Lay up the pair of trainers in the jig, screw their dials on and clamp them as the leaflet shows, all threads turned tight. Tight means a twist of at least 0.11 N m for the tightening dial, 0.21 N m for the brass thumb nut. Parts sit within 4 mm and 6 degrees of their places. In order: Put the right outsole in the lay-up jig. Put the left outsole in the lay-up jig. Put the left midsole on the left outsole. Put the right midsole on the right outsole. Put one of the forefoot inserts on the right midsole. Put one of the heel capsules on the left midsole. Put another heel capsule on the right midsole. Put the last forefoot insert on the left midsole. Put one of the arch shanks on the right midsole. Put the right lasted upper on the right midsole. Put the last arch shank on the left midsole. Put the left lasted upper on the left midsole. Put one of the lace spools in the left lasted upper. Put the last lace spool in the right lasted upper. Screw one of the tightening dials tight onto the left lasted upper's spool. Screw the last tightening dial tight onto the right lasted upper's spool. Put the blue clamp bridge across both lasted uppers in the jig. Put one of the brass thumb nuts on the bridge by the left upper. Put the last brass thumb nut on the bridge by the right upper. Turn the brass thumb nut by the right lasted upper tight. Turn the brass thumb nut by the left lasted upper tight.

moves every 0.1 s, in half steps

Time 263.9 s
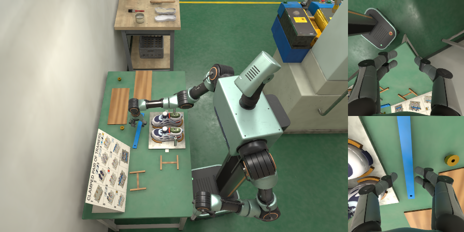C557 R441845452501600500401501514036t500473645i512526647m488526647e521776459 L535819308500600500441500419036t500527646i512474647m488474646e613779305

R491504498
hold
hold
hold
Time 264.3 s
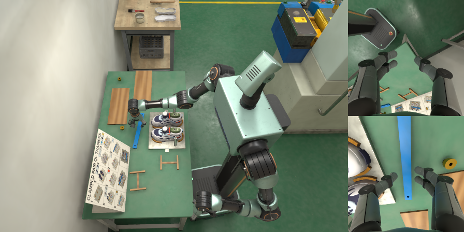C557 R441845452501600500401501512036t500473645i512526647m488526647e519776458 L536819308500600500441500419036t500527646i512474647m488474646e613779305

hold
hold
hold
R502518501t500499500i500501500m500501500
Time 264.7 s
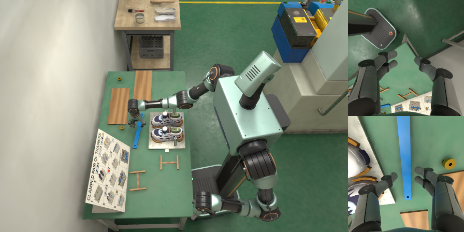C557 R441845452500600500401500512036t500473645i512526647m488526647e519776458 L535819308500600500441500419036t500527646i512474647m488474646e613779305

R502538501499500502500
R500550500
R500550498
R500540500
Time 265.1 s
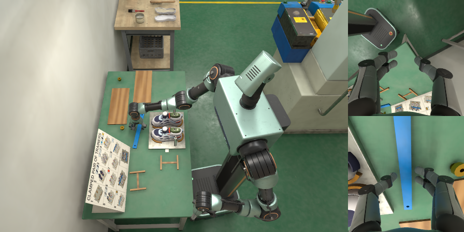C557 R441856452500600500401500512038t500472645i512527647m488527647e517775456 L535819308500600500441500419036t500527646i512474647m488474646e613779305

R502528501
R502512500
hold
hold
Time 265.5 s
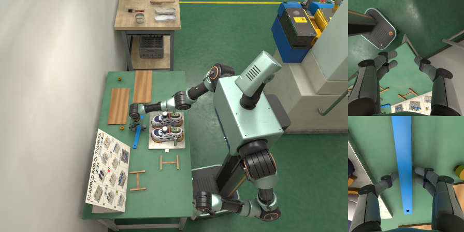C557 R440858452499600500401499512037t500472645i512527647m488527647e516774455 L535819308500600500441500419036t500527646i512474647m488474646e613779305

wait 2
Rt500504500i500495500m500495500
hold
Rt500504500
Rt500504500i500495500m500495500
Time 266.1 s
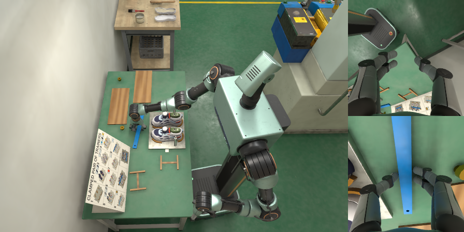C557 R440858452499600500401499512030t500475645i512523646m488523646e516774455 L535819308500600500441500419036t500527646i512474647m488474646e613779305

Rt500504500i500495500m500495500
R502502501t500504500i500495500m500495500
Rt500499500i500499500m500495500
Rt500503499i500498499m500498499
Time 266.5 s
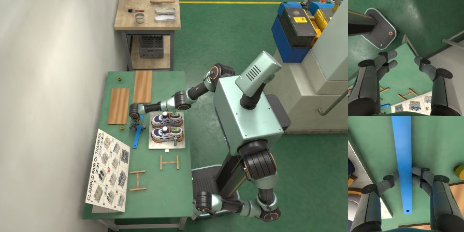C557 R440858452499600500401499512026t500476646i512519647m488519647e516774455 L535819308500600500441500419036t500527646i512474647m488474646e613779305

Rt500508497i500495498m500496498
Rt500514495i500491497m500493497
Rm500492497
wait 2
R515470503i500491497
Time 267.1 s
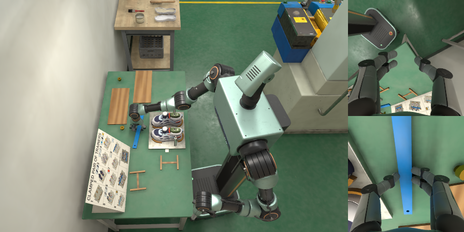C557 R440858452500600500401500512023t500478645i512519646m488519646e516774455 L535819308500600500441500419036t500527646i512474647m488474646e613779305

R527440502
R546422501500498500500
R562420501500494500500
R577418502500494500500
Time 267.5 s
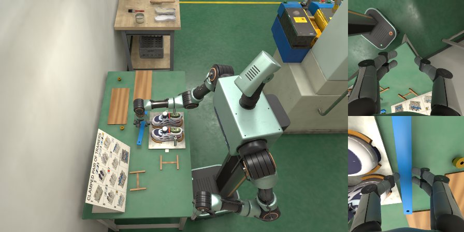C557 R451843452499600500400499509023t500479645i512519646m488519646e528780461 L535819308500600500441500419036t500527646i512474647m488474646e613779305

R587416502500494500500
R597418501500494498500
R605420501500492498500
R612430502500492498500
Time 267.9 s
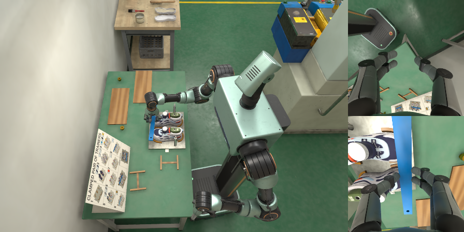C557 R471826453499600500400499504023t500479645i512519646m488519646e545782473 L535819308500600500441500419036t500527646i512474647m488474646e613779305

R616440503500492498500
R620452502500494498500
R624460501500494498500
R612472502500494498500
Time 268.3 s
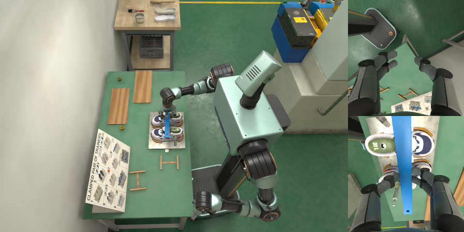C557 R495817453499600500400499499023t500479645i512519646m488519646e562776489 L535819308500600500441500419036t500527646i512474647m488474646e613779305

R591482501500494498500
R558490500
R529494499
R506498499
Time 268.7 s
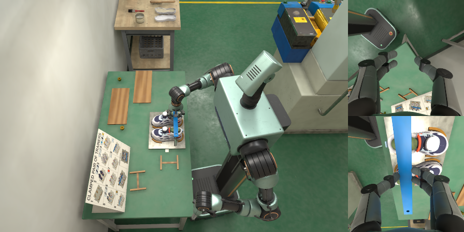C557 R506816453499600500400499497023t500479645i512519646m488519646e570768499 L536819308500600500442500419036t500527646i512474647m488474646e613779305

hold
hold
hold
hold
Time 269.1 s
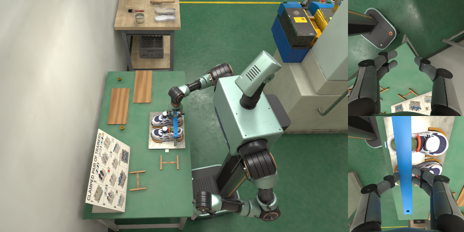C557 R505816453500600500400500498023t500479645i512519646m488519646e570768499 L535819308500600500441500419036t500527646i512474647m488474646e613779305

hold
R502514501
R502530501499500502500
R504532499
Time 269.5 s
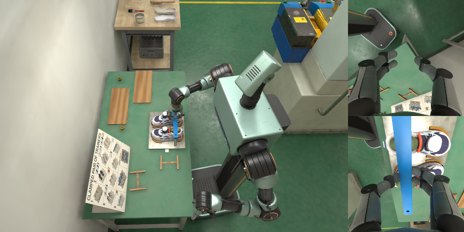C557 R505819453499600499400499498023t500479645i512519646m488519646e572769497 L535819308500600500441500419036t500527646i512474647m488474646e613779305

R504520499
hold
hold
hold
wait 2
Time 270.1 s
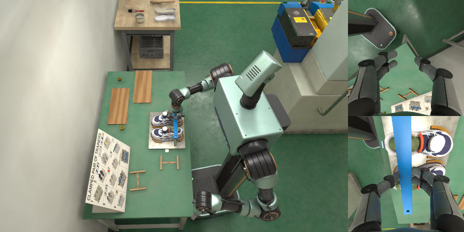C557 R505822453499600499400499498023t500479645i512519646m488519646e574770496 L535819308500600500441500419036t500527646i512474647m488474646e613779305

R502510500
R502522500
R502526500
R502522500
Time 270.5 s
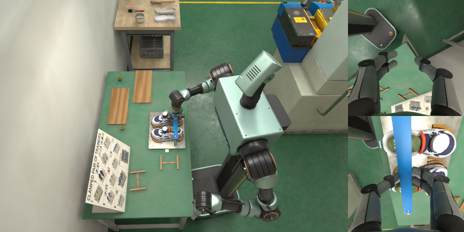C557 R505826454499600499400499498023t500479645i512519646m488519646e576772493 L535819308500600500441500419036t500527646i512474647m488474646e613779305

R502512500
R502504500
hold
hold
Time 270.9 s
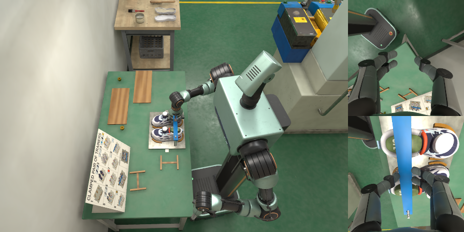C557 R505828453499600499400499498024t500478645i512519646m488519646e577773491 L535819308500600500441500419036t500527646i512474647m488474646e613779305

R502498500t500509498i500493498m500494499
Rt500503499i500498499m500498499
Rt500499500i500501500m500501500
Rt500498500i500502500m500502500
Rt500497500i500503500m500503500
Ri500502500
Ri500502500m500502500
Ri500503500m500502500
Rm500502500
hold
Rt500499500
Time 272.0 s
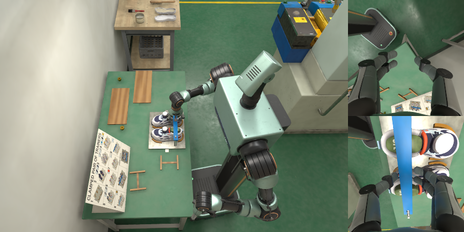C557 R506828453499600499400499498033t500474645i512525646m488524646e577773491 L535819308500600500441500419036t500527646i512474647m488474646e613779305

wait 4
R499500502
hold
hold
hold
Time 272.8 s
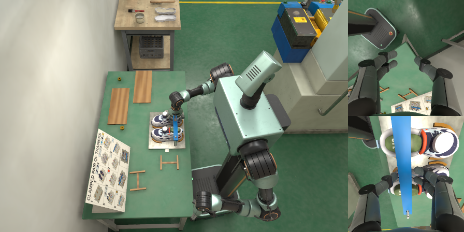C557 R505828454499600499400499498034t500474645i512525646m488524646e576773491 L535819308500600500441500419036t500527646i512474647m488474646e613779305

R490478492500492502500 L486494501499476504500t500502500i500498500m500498500
R473458484501482504500 L469490501500448508500
R445456470500466508500 L451486502501422512500
R422468457500452510500 L441484502503408514500
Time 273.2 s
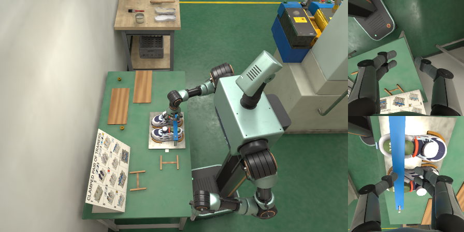C557 R501823452497600499401497489034t500474645i512525646m488524646e571777487 L531818308496600500463498407039t500528646i512472647m488472646e609782309

R410480450502442510500 L435484501505400513500
R407490446504438507500 L436486499507398513500
R405502447506436507500 L435488501509396512500
R408514450507436504500 L435492501513396509500
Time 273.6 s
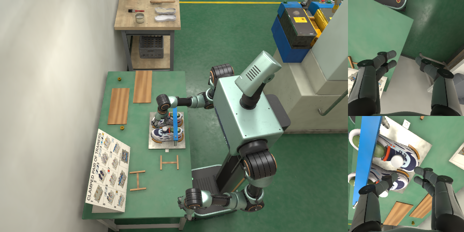C557 R480820439491600498417491444034t500474645i512525646m488525646e557786463 L515815308487599497542503409040t500529646i512472647m488472646e597786317

R410528452507434502500 L435494503514396507500
R415538453506436501500 L435496503515396503500
R419550456505438497500 L433498504515396501500
R424558457507440494500 L433500502514396497500
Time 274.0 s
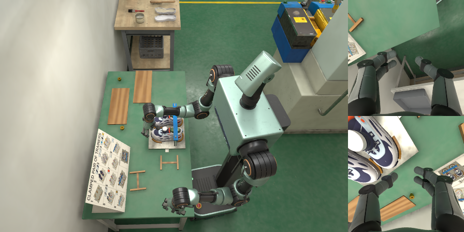C557 R461828429493600498451495413034t500474645i512525646m488525646e541786447 L501814309487599497593511465040t500529646i512472647m488472646e581788323

R429564462505442495500 L435504503513398495500
R434564465504446493500 L437504503511402493500
R446552474502456493500 L449504502509418494500
R462538478501468496500 L463502501505440495500
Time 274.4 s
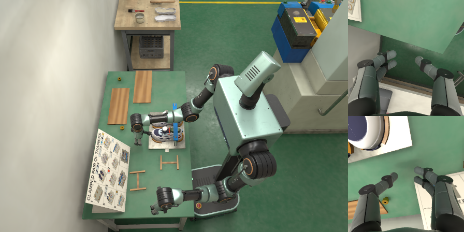C557 R447841422500600500487500401034t500474645i512525646m488525646e525779438 L488816309493600498595507531040t500529646i512472647m488472646e565785326

R483520490500482500500 L484500502503466497500
hold
hold
hold
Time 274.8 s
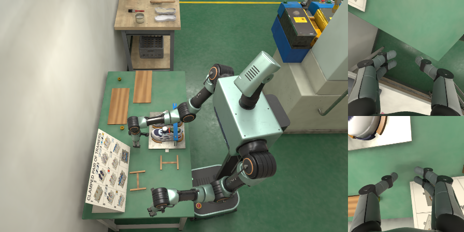C557 R444844420500600500495500400034t500474645i512525646m488525646e522778437 L485816309495600499589505545040t500529646i512472647m488472646e562785326

R500498502
hold
L498500499
L498500499
